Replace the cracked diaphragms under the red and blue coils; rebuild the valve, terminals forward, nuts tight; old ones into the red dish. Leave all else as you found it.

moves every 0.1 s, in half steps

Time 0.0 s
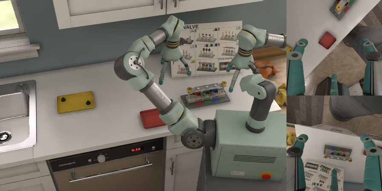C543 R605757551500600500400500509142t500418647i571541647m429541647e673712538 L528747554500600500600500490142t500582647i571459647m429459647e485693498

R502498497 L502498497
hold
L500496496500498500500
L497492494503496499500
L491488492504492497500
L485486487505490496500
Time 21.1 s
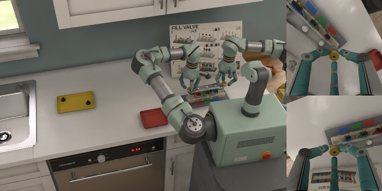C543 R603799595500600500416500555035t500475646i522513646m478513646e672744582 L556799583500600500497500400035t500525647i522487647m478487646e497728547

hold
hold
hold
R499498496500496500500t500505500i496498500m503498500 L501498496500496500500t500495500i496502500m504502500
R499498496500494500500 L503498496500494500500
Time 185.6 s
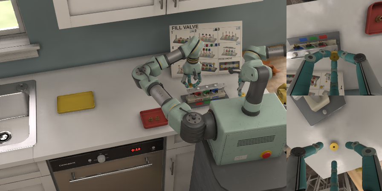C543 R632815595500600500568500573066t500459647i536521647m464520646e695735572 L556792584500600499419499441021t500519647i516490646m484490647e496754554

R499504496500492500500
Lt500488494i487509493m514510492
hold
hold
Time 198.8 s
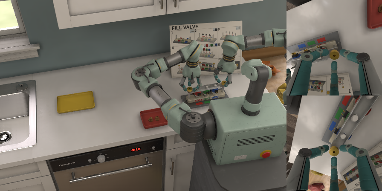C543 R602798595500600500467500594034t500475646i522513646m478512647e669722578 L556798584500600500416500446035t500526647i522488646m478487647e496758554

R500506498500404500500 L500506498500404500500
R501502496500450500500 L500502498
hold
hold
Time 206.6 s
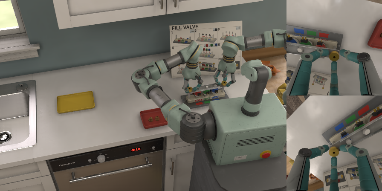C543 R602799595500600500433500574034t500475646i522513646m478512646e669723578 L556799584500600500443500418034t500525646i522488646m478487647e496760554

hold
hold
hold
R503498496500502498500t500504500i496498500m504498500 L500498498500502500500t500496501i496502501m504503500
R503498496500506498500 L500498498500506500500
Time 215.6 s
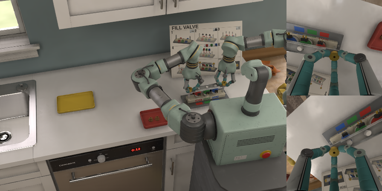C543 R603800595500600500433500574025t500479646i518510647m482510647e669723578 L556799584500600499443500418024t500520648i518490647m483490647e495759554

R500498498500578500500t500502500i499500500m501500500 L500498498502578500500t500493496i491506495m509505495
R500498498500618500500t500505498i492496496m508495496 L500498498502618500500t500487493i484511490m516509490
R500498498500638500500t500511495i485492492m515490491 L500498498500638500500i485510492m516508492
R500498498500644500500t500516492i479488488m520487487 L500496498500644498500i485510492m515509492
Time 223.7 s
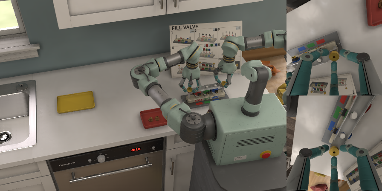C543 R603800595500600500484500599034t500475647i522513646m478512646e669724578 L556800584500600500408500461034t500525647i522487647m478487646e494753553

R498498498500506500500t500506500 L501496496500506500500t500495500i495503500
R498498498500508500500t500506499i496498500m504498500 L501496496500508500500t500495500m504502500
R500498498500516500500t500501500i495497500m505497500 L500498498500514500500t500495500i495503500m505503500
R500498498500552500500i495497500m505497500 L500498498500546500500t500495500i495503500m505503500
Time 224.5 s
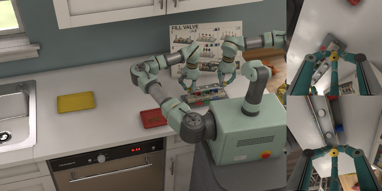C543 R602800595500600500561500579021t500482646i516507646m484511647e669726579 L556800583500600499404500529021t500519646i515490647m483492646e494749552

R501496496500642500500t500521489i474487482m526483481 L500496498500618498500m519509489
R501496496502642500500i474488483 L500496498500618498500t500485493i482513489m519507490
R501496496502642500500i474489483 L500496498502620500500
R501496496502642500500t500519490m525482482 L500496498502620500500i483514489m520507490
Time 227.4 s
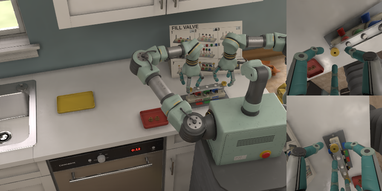C543 R604793595500600500442500419066t500458647i535520647m466522647e672732580 L555793583500600499597500523065t500541647i534479647m465481647e494729548

R587426478m497500500 L435426441
R614432472 L413434425m499499500
R626446470 L404448417
R620460471 L410462420
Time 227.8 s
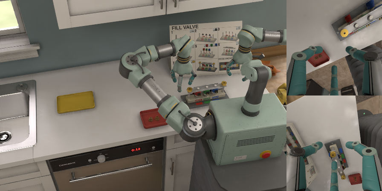C543 R621781591500600501442500419070t500457647i537521647m463522647e689725572 L541782571501600500597499523069t500543647i537478647m463479646e481723534

R599472476 L426476433
R574482484 L443484450
R544490491 L466492470
L484494485
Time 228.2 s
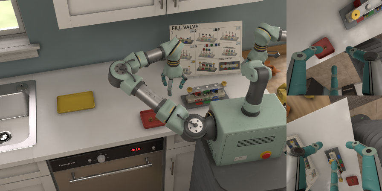C543 R636778588500600500442500419070t500457647i537521647m463522647e702725564 L530778562501600500597499523069t500543647i537478647m463479646e472724522

hold
hold
L500498498
hold
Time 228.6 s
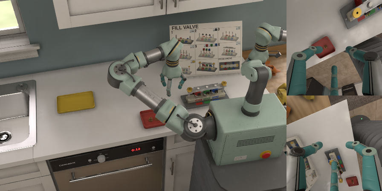C543 R636778588500600500442500419070t500457647i537521647m463522647e702725564 L530778562500600499597500523069t500543647i537478647m463479646e472724521

hold
hold
hold
hold
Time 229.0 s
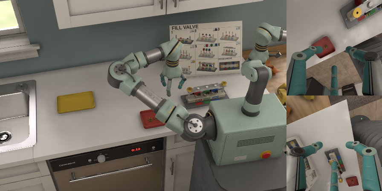C543 R636778588500600500442500419070t500457647i537521647m463522647e702725564 L530778561500600499597500523069t500543647i537478647m463479646e472724521

hold
hold
hold
hold
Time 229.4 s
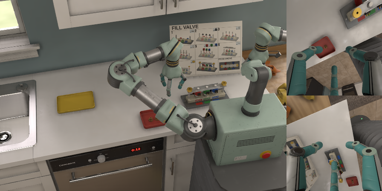C543 R636778588500600500442500419070t500457647i537521647m463522647e702725564 L530778562500600499597500523069t500543647i537478647m463479646e472724521

done
